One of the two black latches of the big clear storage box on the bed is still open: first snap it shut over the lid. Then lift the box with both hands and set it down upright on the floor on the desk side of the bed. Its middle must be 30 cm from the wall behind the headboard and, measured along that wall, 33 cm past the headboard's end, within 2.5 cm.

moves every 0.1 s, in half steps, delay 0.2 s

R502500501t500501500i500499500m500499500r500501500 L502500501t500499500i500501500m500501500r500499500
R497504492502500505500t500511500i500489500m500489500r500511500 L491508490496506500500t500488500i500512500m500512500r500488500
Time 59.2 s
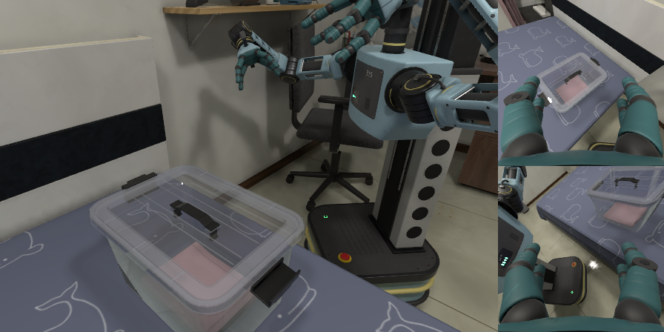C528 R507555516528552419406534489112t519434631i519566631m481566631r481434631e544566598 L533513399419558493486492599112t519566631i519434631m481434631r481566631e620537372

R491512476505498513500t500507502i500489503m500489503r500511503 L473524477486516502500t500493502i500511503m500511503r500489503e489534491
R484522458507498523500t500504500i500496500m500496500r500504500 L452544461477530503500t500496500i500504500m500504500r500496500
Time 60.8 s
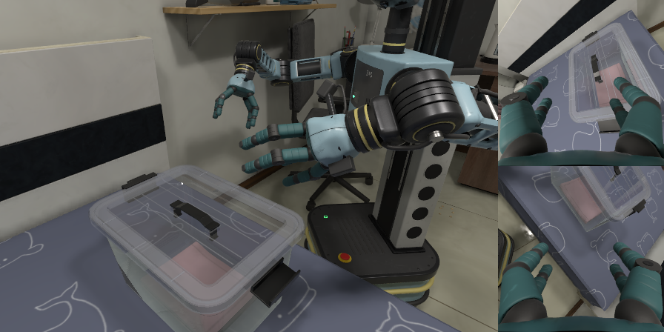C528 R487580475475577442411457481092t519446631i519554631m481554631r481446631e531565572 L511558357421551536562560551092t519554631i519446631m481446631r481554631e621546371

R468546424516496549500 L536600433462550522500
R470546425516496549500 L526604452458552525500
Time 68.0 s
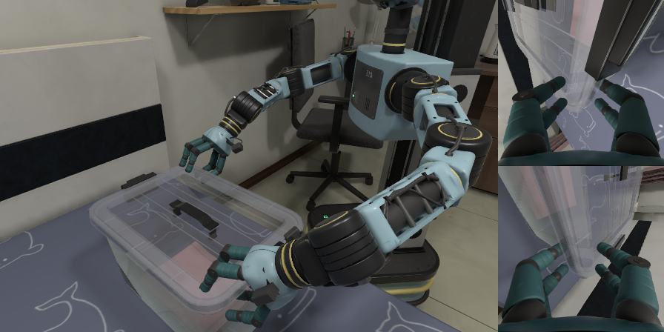C528 R464599434438564455448423463039t519474631i519529631m481529631r481474631e536563526 L492599337433568529563573474036t519524631i519472631m481472631r481528631e587555372

Rt500500499i500494500m500494500r500505500 Li500506500r500494500
Ri500494500m500499500r500505500 Li500503500r500494500
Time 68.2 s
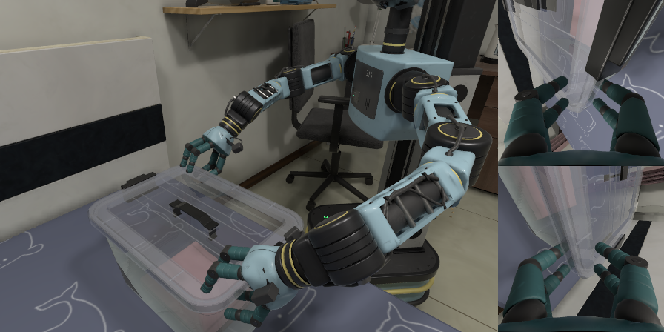C528 R464599434438564455448423463033t519477632i519526631m481526631r481477631e536563526 L491598337433568529563573474035t519526631i519475631m481474632r481525631e586555372

Ri500500499r500505500 Li500501500r500494500
Rt500505499i500493498m500493498r500506498 Lt500496499i500507498m500506498r500495498
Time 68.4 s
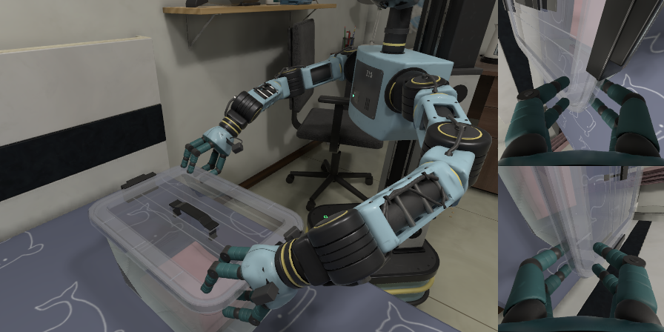C528 R464598434438564455448423463032t519475631i519524632m481524632r481479631e536563526 L491598337433568529563573474034t519526631i519477632m481473632r481521632e586555372

Rt500515496i500479492m500478492r500519492 Lt500486496i500522492m500521493r500481492
Rt500523491i500466484m500466484r500531484 Lt500478492i500534484m500533486r500470484
Rt500525490i500464481m500463481r500534481 Lt500475490i500538480m500535484r500465481
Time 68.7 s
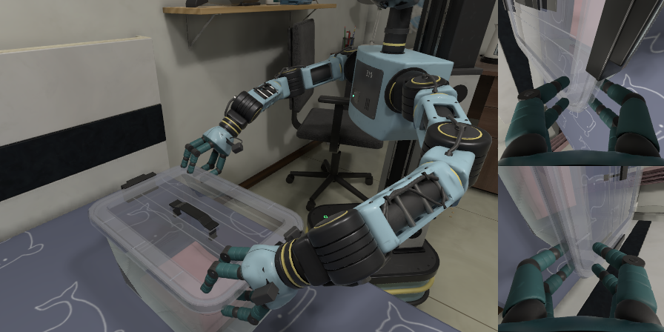C528 R464599434438564455448423463031t519476631i519523631m481524631r481481631e536563526 L491599337433568529563573474033t519526631i519477632m481475631r481520631e586555372

Ri500466483m500466483 Lm500532484
Lm500531485r500466480
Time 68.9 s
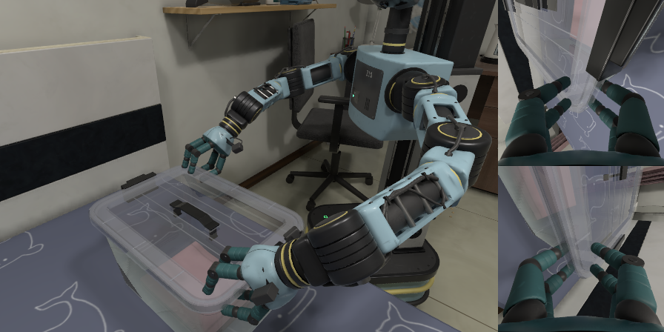C528 R464598434437564455448423463026t518478630i519520630m481520630r481482631e535563526 L491598337432568529562574474028t518524630i519479631m481479630r481519631e587556372

Rt500523490
Lt500477491
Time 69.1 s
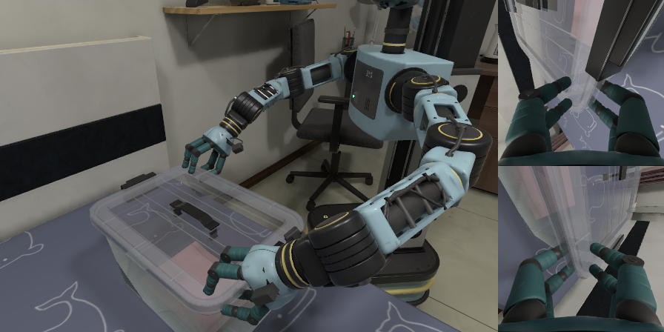C528 R464598434437563455449422463025t518479630i519520630m481520630r481482631e535563526 L491598337432567529562574474028t518523630i519479631m481479630r481518631e587556372

hold
R503494503 L503492503
R503480503 L503478503
R503460503 L503460503
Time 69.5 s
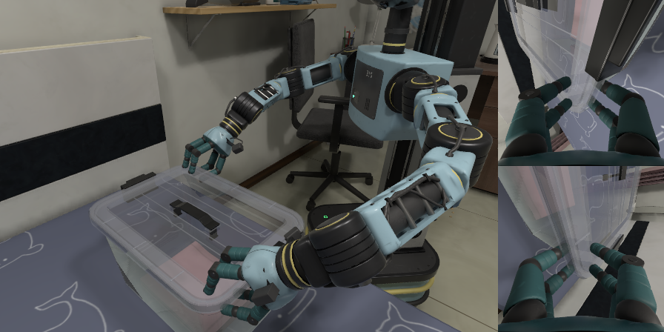C528 R464598434437563455449422463025t518479630i519520630m481520630r481482631e535563526 L491598337432567529562574474028t518523630i519479631m481479630r481518631e587556372

R503436503 L503436503
R502426521m500469484r500534480 L496426518i500537480m500529487r500466480
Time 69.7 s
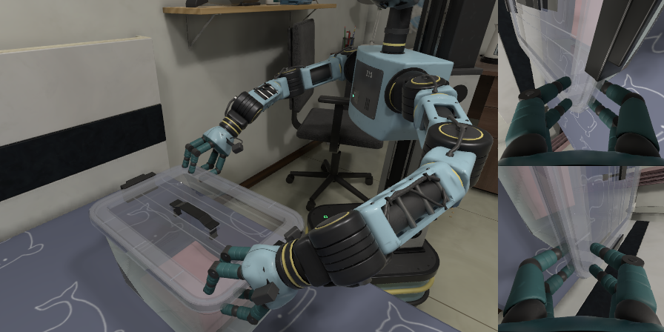C528 R464596434437563455448423463025t518479630i519520630m481519630r481482631e535562527 L491596337432567529562574474028t518523630i519479631m481480629r481519631e587555372

R496434553501504498500e478472545 L481432548498504499500
R490452585502508501500i500469484m500472485 L466450581497506501500i500538479m500526488
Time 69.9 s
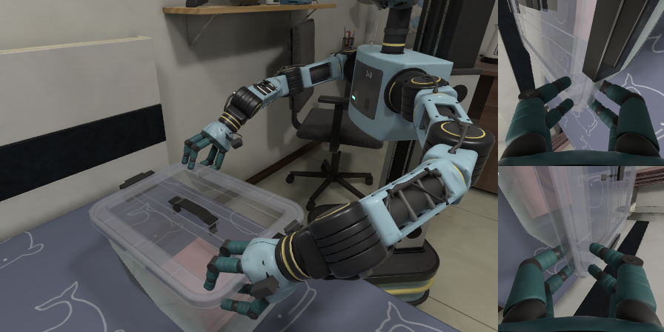C528 R464592434438564455448423463024t519479630i519519630m481517630r481482631e534560527 L491592337433568529563573474028t519522630i519478631m481482629r481519631e587553372

R484472609502510501500 L456470603497508501500
R484484620502510501500 L452482614499508502500
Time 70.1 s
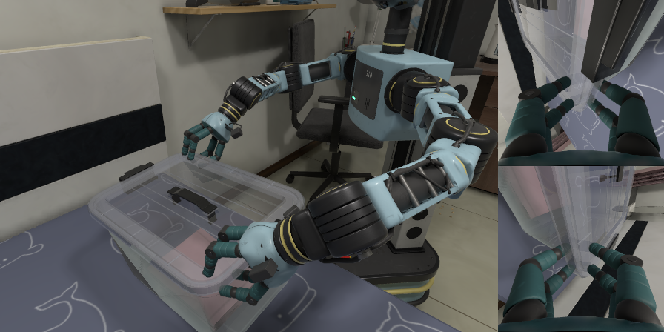C528 R463587438438564455447423463023t519479630i519519630m481517630r481482631e532558534 L490587341434568530563573473028t519522630i519478631m481482629r481519631e588552372

R484492624500510500500 L453490617499510502500e491496500
R484494624500512500500 L453492617499510502500e484496502
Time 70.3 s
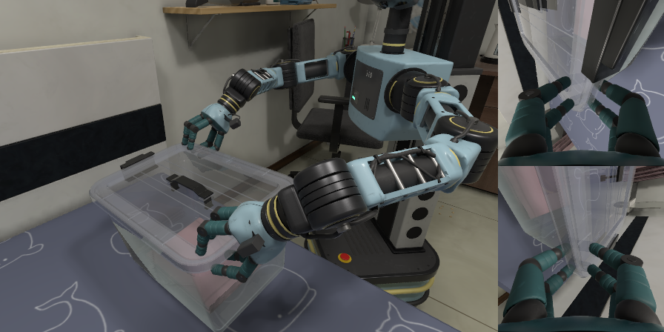C528 R462585448437564457447423464023t518479630i519519630m481517630r481482631e529559543 L485585350434569531562573471028t518522630i519478631m481482629r481519631e588552371

R484496620500512500500 L454494613499510502500e478496505
R485496607502510501500 L458496604499508502500e473500508
